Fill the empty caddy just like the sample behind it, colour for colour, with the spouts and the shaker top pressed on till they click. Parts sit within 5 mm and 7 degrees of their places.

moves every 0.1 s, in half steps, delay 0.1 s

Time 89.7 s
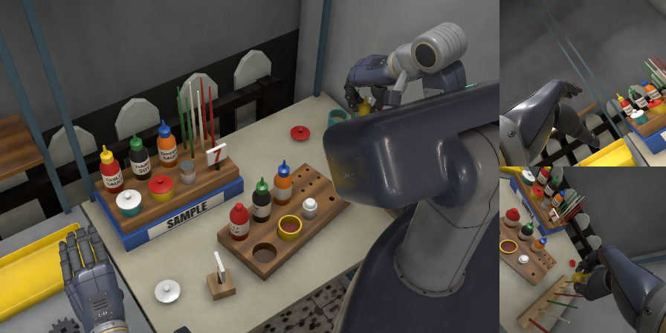C549 R553696458511598517415501553017t515529624i525561626m506560625r490543556l478542551e600710413 L437710376465550579520587454096t515512623i521394624m504394625r487393622l472396602e510732271

R398534478500476502500e474510506
R400540474500476502500
R402542470500476502500
R406544464502478502500
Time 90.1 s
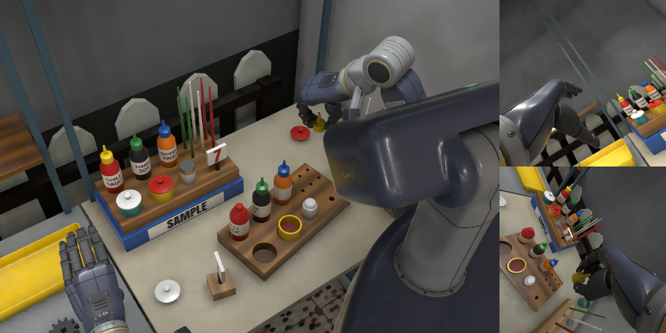C549 R531704453508598518407501537017t516529624i523561626m506560625r490543556l478542551e593714414 L437710376465550579520587454096t515512623i521394624m504394625r487393622l472396602e510732271

R409544457502478502500
R413544449500476500500t502520494
R416544443500476500500e469518490
R420546439500478502500e473520484
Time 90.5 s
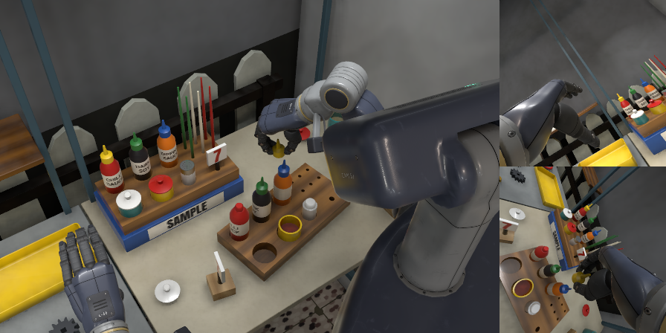C549 R511715442505598520402501521017t516529624i523561626m506560625r490543556l478542551e585718413 L437710376465550579520587454096t515512623i521394624m504394625r487393622l472396602e510732271

R426548436500482502500e473522478
R438552442500488502500e472528464
R453556453502494502500e475534447
R474550470e487532447
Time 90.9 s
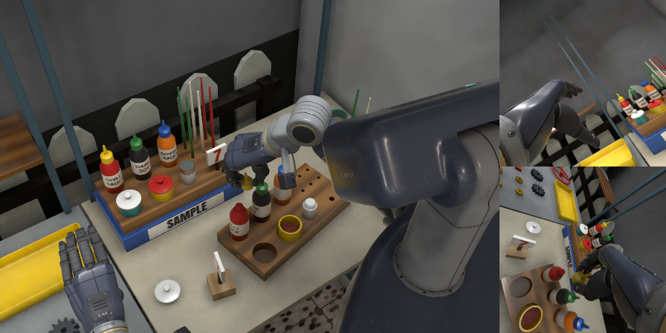C549 R497726431503598520401500511017t515529624i523561626m506560625r490543556l478542551e579724405 L437710376465550579520587454096t515512623i521394624m504394625r487393622l472396602e510732271

R491540485500498500500e497522456
R500522496
Rt501520494m500494498
hold
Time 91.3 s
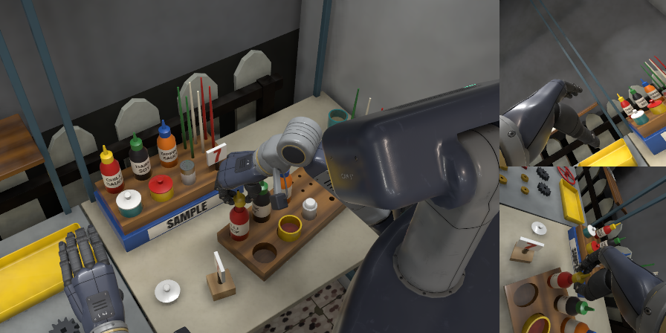C549 R496732429503598520401500510017t515529624i523561626m506560625r490543556l478542551e579727399 L437710376465550579520587454096t515512623i521394624m504394625r487393622l472396602e510732271

hold
hold
R502504500496500508500
R502510502493500514500
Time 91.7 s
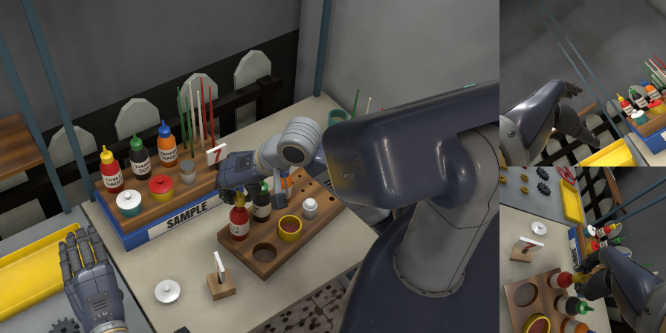C549 R496732429500598519401498510017t514529624i523561626m506561625r490543556l478542551e579728397 L437710376465550579520587454096t515512623i521394624m504394625r487393622l472396602e510732271

R502512500
R502514498498500502500
R502514498
R500514498
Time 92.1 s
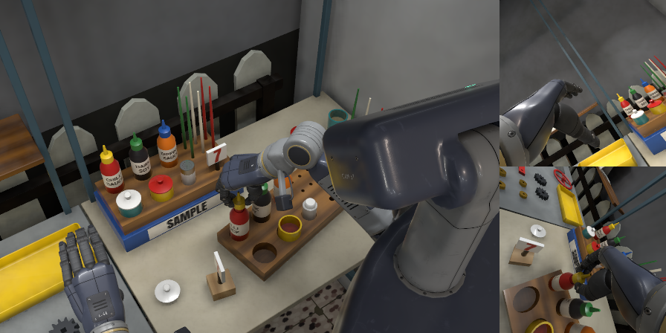C549 R496735429496599517401494510017t514529624i523561626m506561625r490543556l478542551e579730391 L437710376465550579520587454096t515512623i521394624m504394625r487393622l472396602e510732271

R502512500t504520494m500492496
R502508498
R502506498
R502506500
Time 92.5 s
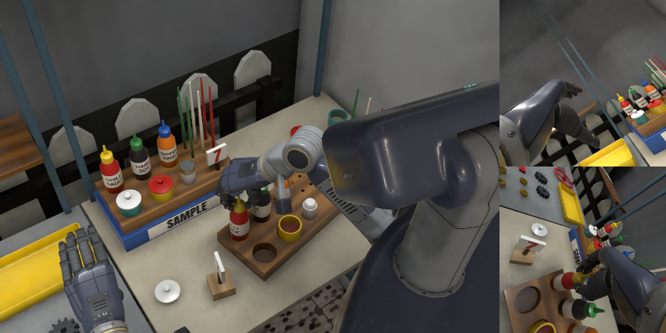C549 R496737429496599517401494510017t514529624i523561626m506560625r490543556l478542551e578731388 L437710376465550579520587454096t515512623i521394624m504394625r487393622l472396602e510732271

hold
hold
R502502500t502515496i499490497m500495498
R502500500t501505499i500497499m500498499
Rt500499500i500501500m500501500
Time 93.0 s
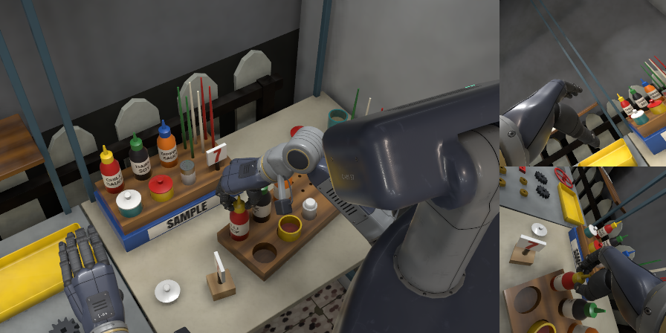C549 R496738429496599517401494510018t514528624i524561626m506561625r490543556l478542551e578731388 L437710376465550579520587454096t515512623i521394624m504394625r487393622l472396602e510732271

R502496498t500498500i499502500m500502500
R502478498t500497500i499503500m500503500
R502460500t500496500i499504500m500504500
R502450498t500490500i500513499m500512500r500498503l501498504
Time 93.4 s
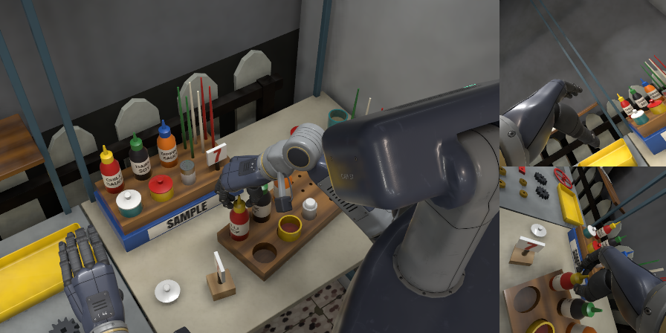C549 R496733429496599517401495510024t514525624i523565626m506564625r490543556l478542551e579729393 L437710376465550579520587454096t515512623i521394624m504394625r487393622l472396602e510732271

R500448496t501493500i500511499r500499503l500499503
R495454486496490500500r500498507l501498506
R490468471494480498500i501502500r500500504
R481488449492474495500r500500504l500500503e490482541
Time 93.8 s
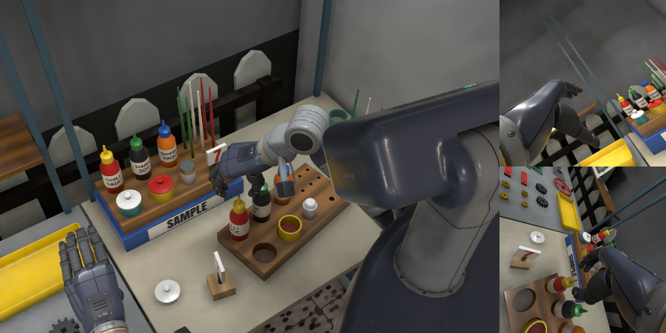C549 R494724426496599514400495503042t515518624i523576625m506575625r490541562l479539557e578725405 L437710376465550579520587454096t515512623i521394624m504394625r487393622l472396602e510732271

R472506432490470495500r500500502l500500502e486488525
R467528420490470495500r500500502l500500502e482502501
R467546414490470497500e483512481
R477554421490468497500r500499501
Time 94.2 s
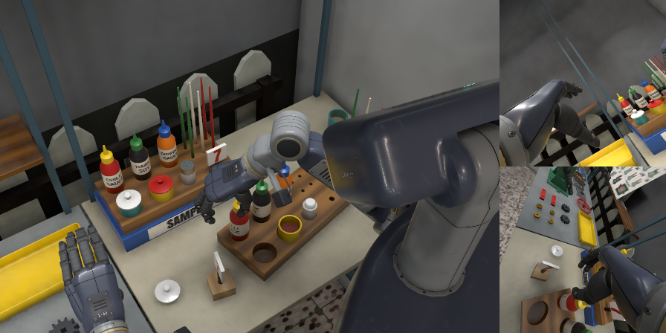C549 R488730410498600506402499481042t515518624i524575625m506575625r490541564l478539559e575724406 L437710376465550579520587454096t515512623i521394624m504394625r487393622l472396602e510732271

R488554435490470497500r500499501
R495546458492478496500
R499536480496488498500r500500501
R502520492r500500501
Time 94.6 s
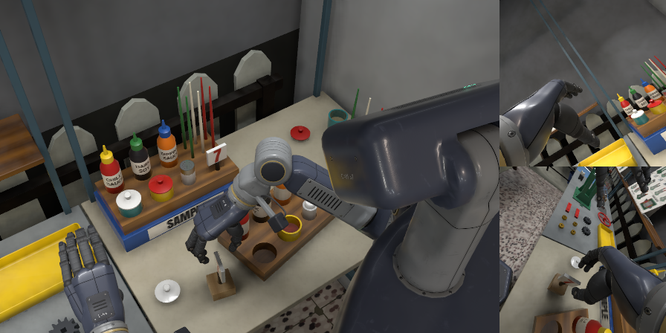C549 R486740400500600500406500465042t515518624i524575625m506575625r490540565l478539559e574727401 L437710376465550579520587454096t515512623i521394624m504394625r487393622l472396602e510732271

hold
hold
hold
hold
R502502500500502500500t500505500i500495500m500496500
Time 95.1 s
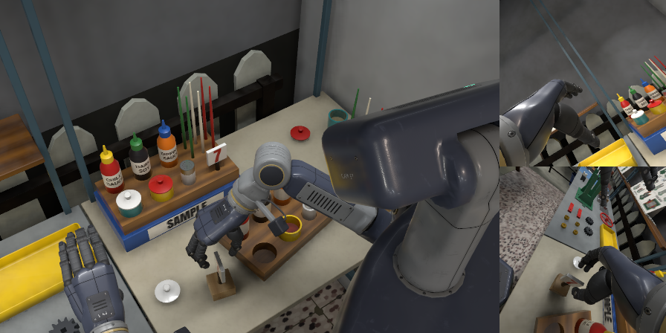C549 R486741400500600500406500465042t515518624i524575625m506575625r490540566l478539559e575727400 L437710376465550579520587454096t515512623i521394624m504394625r487393622l472396602e510732271

R502504500500504500500
R502508500t500505500i500495500m501496500
R500512500t500504500i500495500m501496500
R500516500t500504500i500495500m500496500
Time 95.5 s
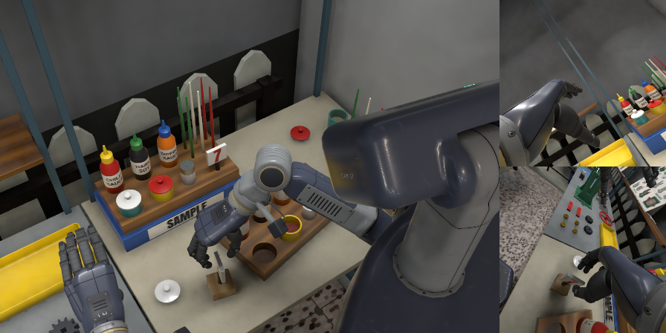C549 R486743400500600500406500466032t515523624i524570625m507570625r490540566l478539559e575728397 L437710376465550579520587454096t515512623i521394624m504394625r487393622l472396602e510732271

R502518498t500504500i500495500m500496500
R502518498t500504500i500495500m500496500
R502516498t500505500i500495500m500496500
R502516498t500505500i500495500m500496500
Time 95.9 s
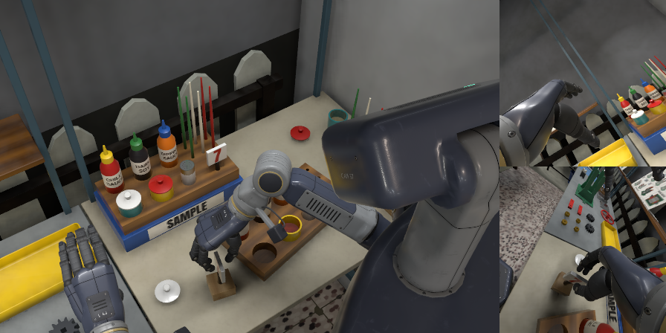C549 R486747400500600500406500466021t515528625i524563625m506565625r490540566l478539559e576729394 L437710376465550579520587454096t515512623i521394624m504394625r487393622l472396602e510732271

R502514498t500505500i500495500m500496500
R502510500t499504500i500495500m500496500
R502506500t499505500i500495500m500496500
Rt500505500i500494500m500496500
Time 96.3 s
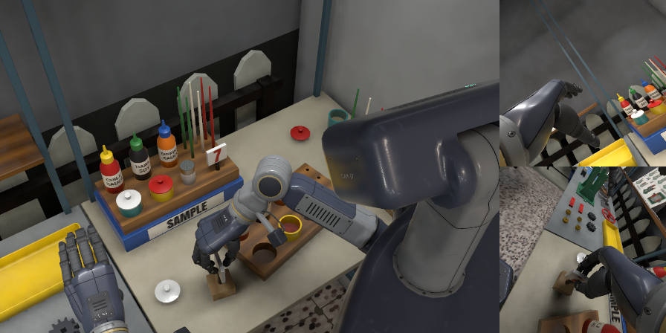C549 R486749400500600500406500466010t515533625i524557626m506560625r490540566l478539559e576730391 L437710376465550579520587454096t515512623i521394624m504394625r487393622l472396602e510732271

Rt500505500i500494500m500496500
Rt500505500i499494500m500496501
Rt500500499i499500499m500495500
Rt501506498i499496498m500499499
